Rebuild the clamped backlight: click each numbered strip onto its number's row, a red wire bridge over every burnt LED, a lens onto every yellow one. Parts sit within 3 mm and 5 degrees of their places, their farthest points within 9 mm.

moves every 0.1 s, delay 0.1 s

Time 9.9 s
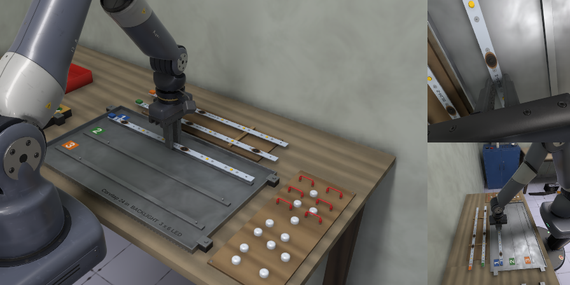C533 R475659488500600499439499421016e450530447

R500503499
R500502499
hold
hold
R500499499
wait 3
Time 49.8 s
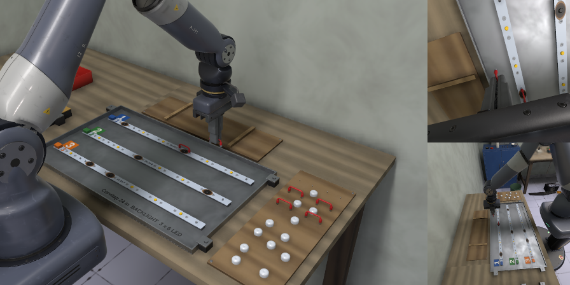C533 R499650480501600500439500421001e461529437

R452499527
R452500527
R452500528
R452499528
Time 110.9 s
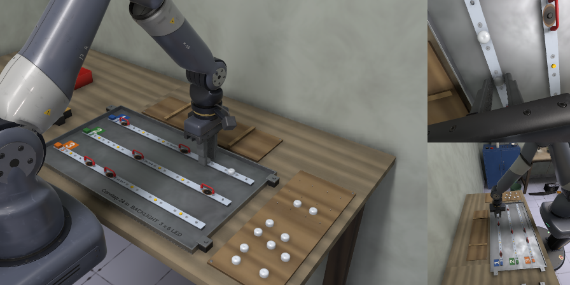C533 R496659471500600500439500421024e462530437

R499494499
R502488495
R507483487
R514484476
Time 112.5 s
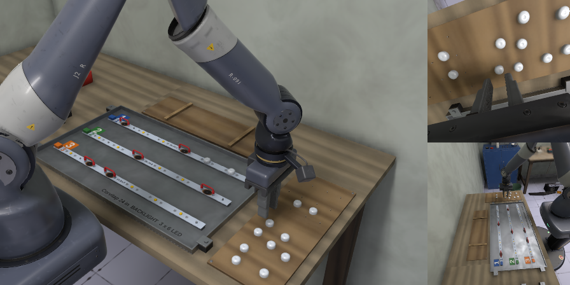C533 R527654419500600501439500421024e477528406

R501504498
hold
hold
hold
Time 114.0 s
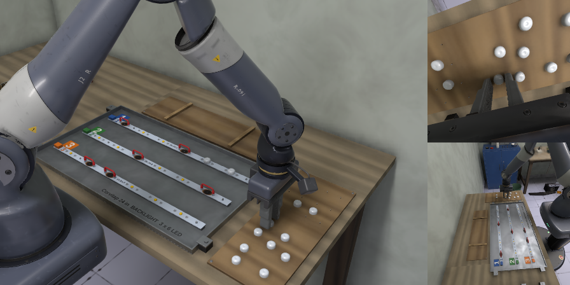C533 R528659417500600500439500421024e480530406

hold
R499500500
R499500499499500499476
hold
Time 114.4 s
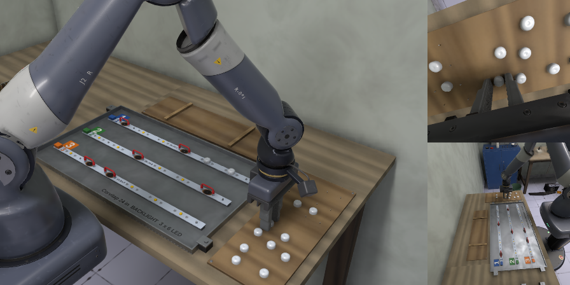C533 R528660418500600500439500421024e481531406

R499499500500500500500
hold
R500499500
R500496500
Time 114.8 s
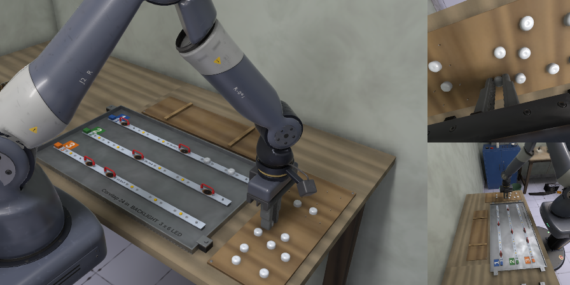C533 R528660417500600500439500421015e481531406

R498491501
R494483505
R489479513
R479484526
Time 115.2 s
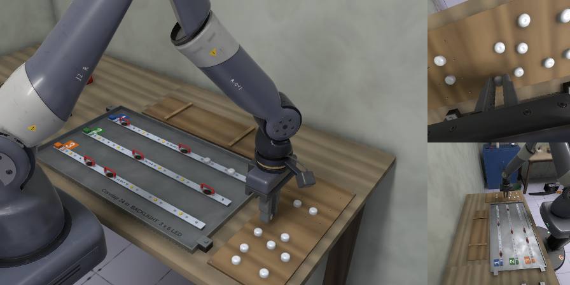C533 R527656418500600500439500421015e478529406

R469491537
R465496542
R465498543
R465500542
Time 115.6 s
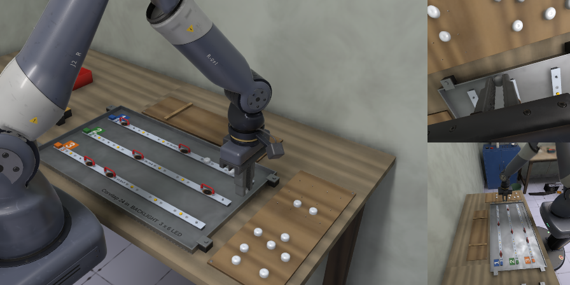C533 R516652433501600499439500421015e470524414

R465500542501500501500
R465500543
R465500543
R465500542
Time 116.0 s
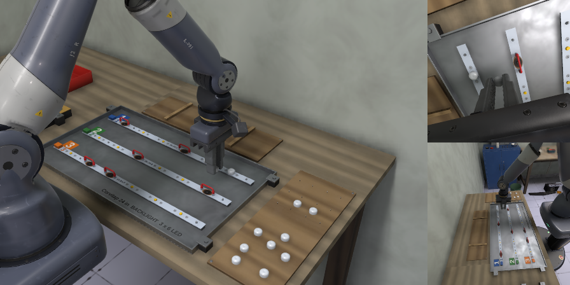C533 R499652454500600499439500421015e462523424

R465499542
R466499543
R465500543
R465500542
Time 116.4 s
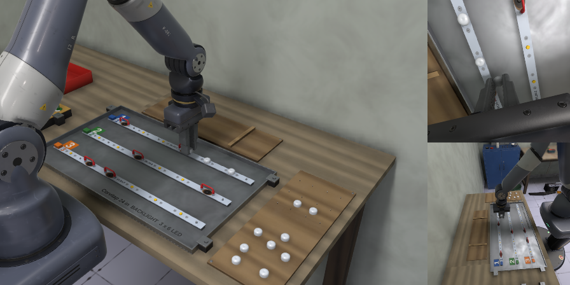C533 R484652474501600499439500421015e454523434

R467501540
R471505535
R478509527
R487512516
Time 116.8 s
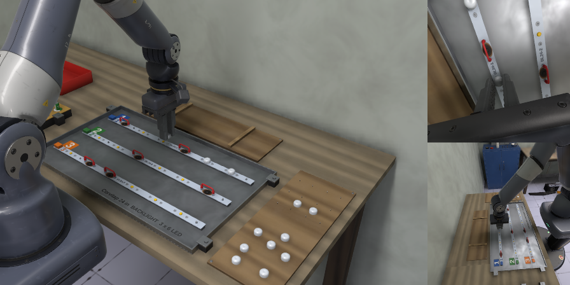C533 R472653489501600499439500421015e446526444

R494511507
R499506501
hold
hold
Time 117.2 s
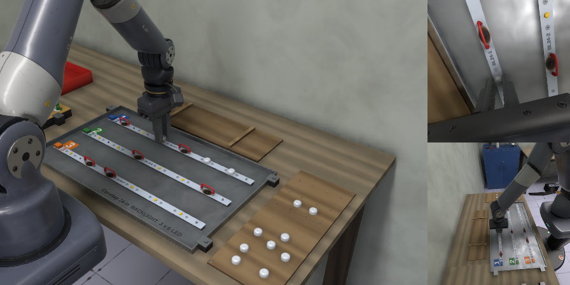C533 R468657494500600500439500421015e445530449

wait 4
R501500498
hold
hold
hold
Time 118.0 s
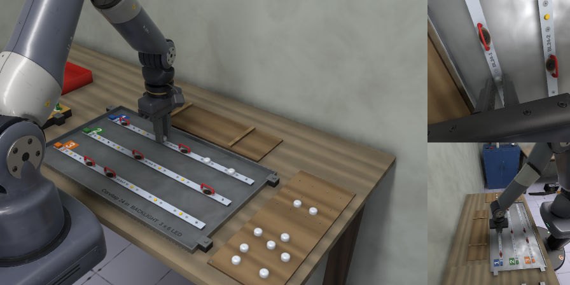C533 R468658493500600500439500421015e446530448

R500500499
R499502499
R500504500
R500505500
R500505499
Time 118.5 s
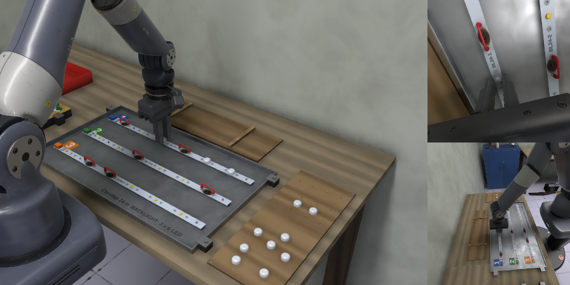C533 R468659493500600500439500421015e446531449

R500505499
R500506499
hold
R500502499
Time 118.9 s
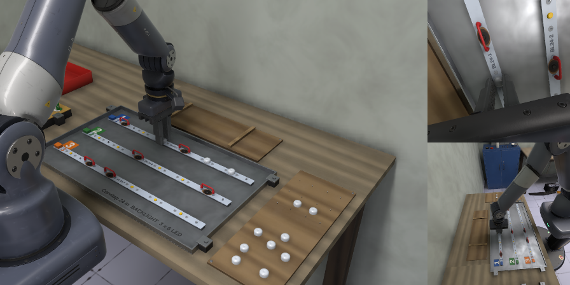C533 R468660493500600500439500421015e446531450

R500499499
R500498499
hold
hold
R500498499500500500510
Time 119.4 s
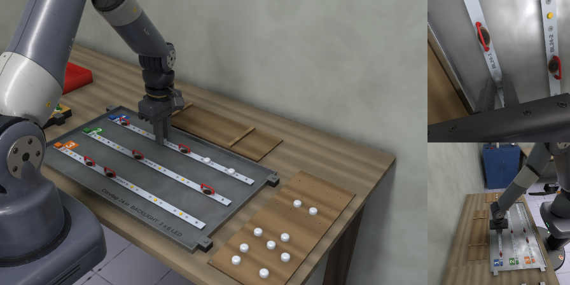C533 R468660493500600500439500421015e446531449

R500498499500500500509
hold
hold
R500497499
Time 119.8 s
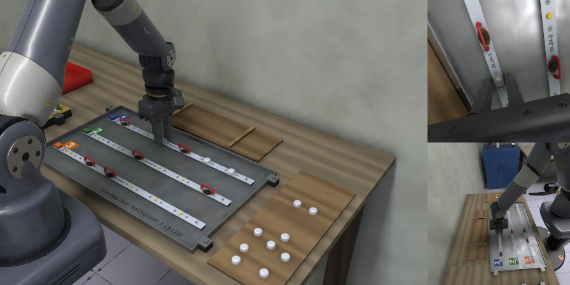C533 R468659493500600500439500421024e446531449

R500493499
R503488495
R508484488
R517485477
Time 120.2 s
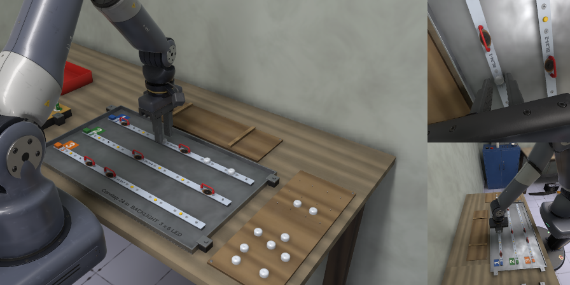C533 R469656493500600500439500421024e445529448

R526491465
R532496458
R533499457
R534499457
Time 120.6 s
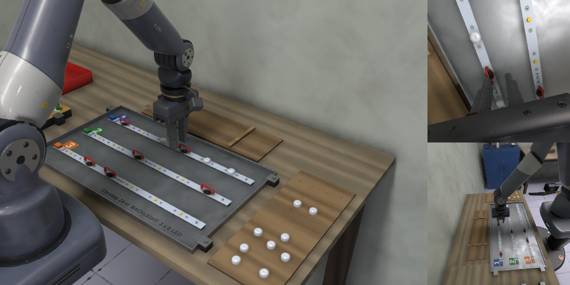C533 R481652477500600500439500421024e450524439

R533500456
R533500457
R533499457
R533499457
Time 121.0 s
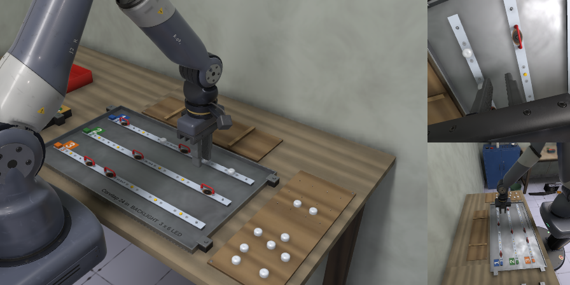C533 R493652460500600500439500421024e458523429

R533500457
R533500458
R533499458
R533499457
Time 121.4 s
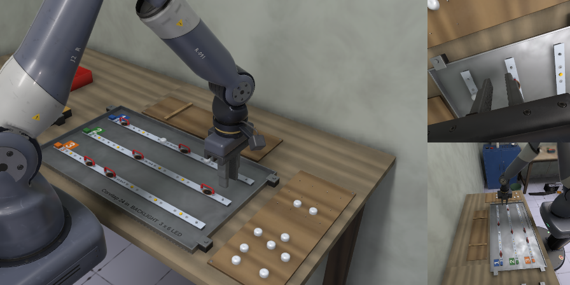C533 R510652439499600500439500421024e466523418

R533500457
R533500458
R533500458
R530501461
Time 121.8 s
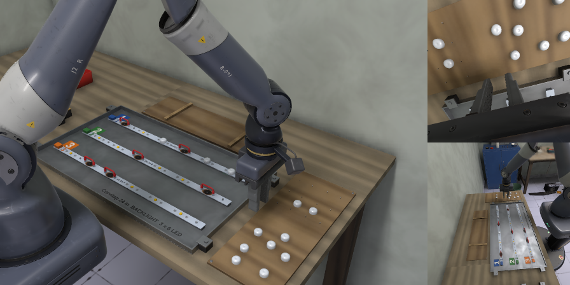C533 R524652421499600500439500421024e474525408

R525505466
R518508476
R510510487
R504508495
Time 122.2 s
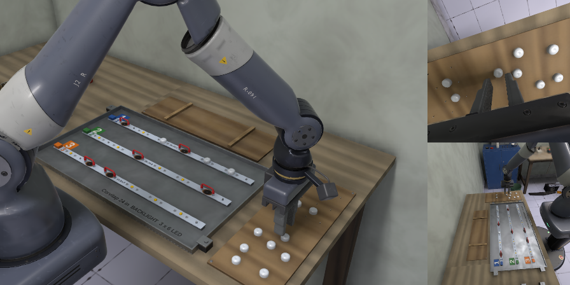C533 R534655408499600500439500421024e480530400

hold
R499500500500500499500
R499499500
hold
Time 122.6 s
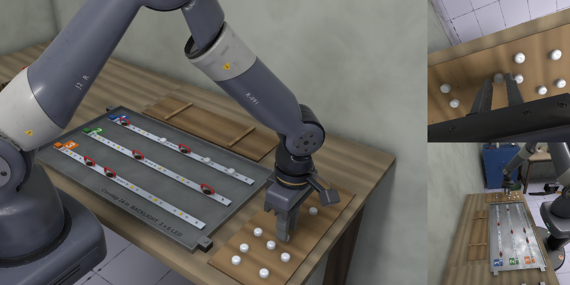C533 R534657407500600500439500421024e482531400

hold
hold
R499499501
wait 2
R499500500
hold
R499500500
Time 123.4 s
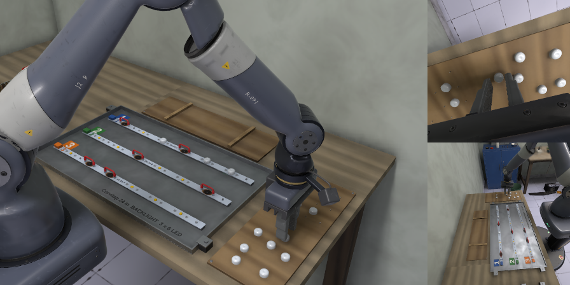C533 R534657407500600500439500421024e482531400

R499503500
R499506500
R499507500
R499507500
R500505500
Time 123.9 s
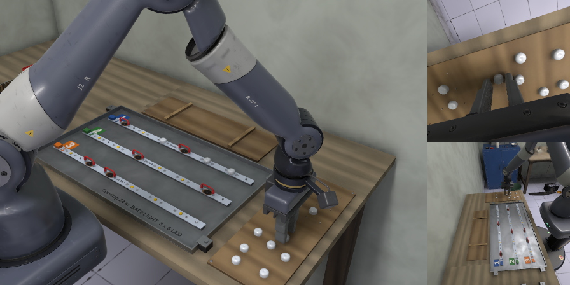C533 R534658407500600500439500421024e483532400

R500502500
hold
R499500499500500500476
hold
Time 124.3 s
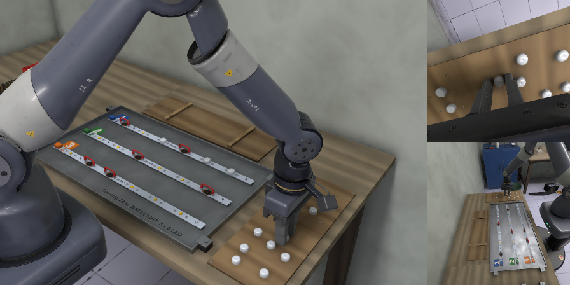C533 R534660407500600500439500421024e484533401

hold
hold
R499499500
R499495500
R499490501
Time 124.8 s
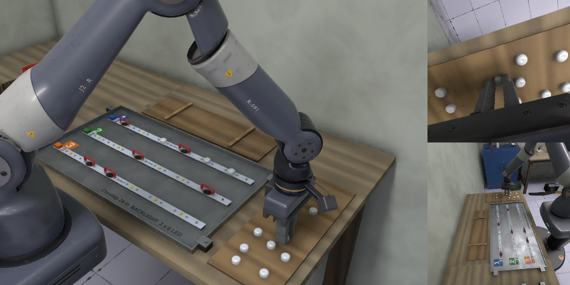C533 R534660407500600500439500421016e484533400

R495483506
R489480513
R478484524
R470491534
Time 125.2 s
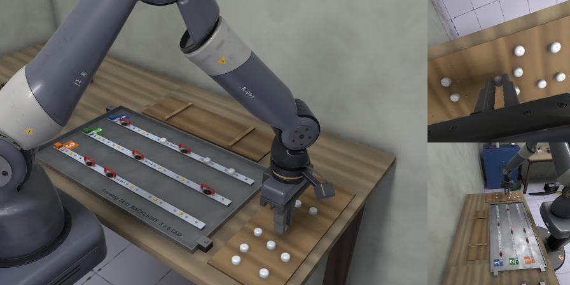C533 R532654410500600500439500421016e479529402

R466496539
R466499540
R467500539
R466500539
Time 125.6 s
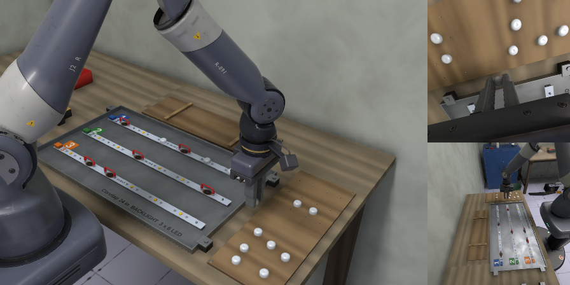C533 R520652424500600500439500421016e471524410

R465499540
R466499540
R467500539
R466500539
